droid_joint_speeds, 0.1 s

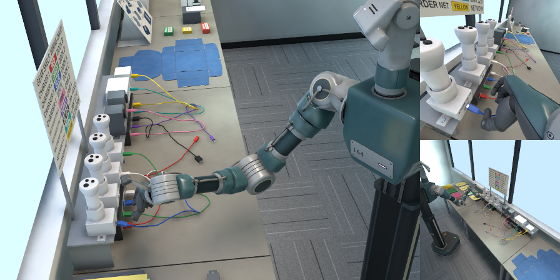R joints 30 20 -4 83 -28 -104 116, 586 -431 156, 43 -26 -87, -51 -86 0, 19, tips 17 23 107, 17 70 108, 7 43 74, -10 40 66, -22 39 59. Torso joints 734. Base. Camera 995 636 1168, -45 -69 -57, -82 57 -5

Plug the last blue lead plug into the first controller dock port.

[0.06, -0.06, -0.03, -0.21, -0.04, 0.12, 0.09, 0.89, 0.000, 0.000, 0.000, 0.005, -0.034, -0.002, 0.000, 0.000, 0.000, 0.000, 0.000, 0.000, 0.000, 0.000, 0.000, 0.000, 0.000, 0.000, 0.00]
